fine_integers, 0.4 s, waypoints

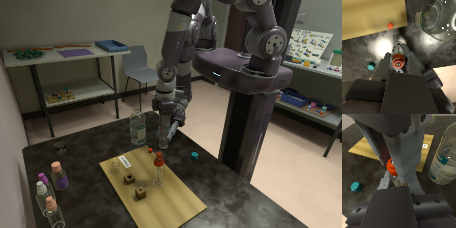R 388 97 55, 68 59 -43, 66 -75 1, 36. L 388 96 100, 0 -1 -100, -19 -98 1, 41. Base. Camera 673 730 537, -39 -79 -48, -91 42 4
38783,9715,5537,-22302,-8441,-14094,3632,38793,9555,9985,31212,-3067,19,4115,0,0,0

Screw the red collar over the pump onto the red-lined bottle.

38812,9738,5462,-22312,-8454,-14110,2848,38796,9572,10037,29777,9657,-23,4114,-5,17,1
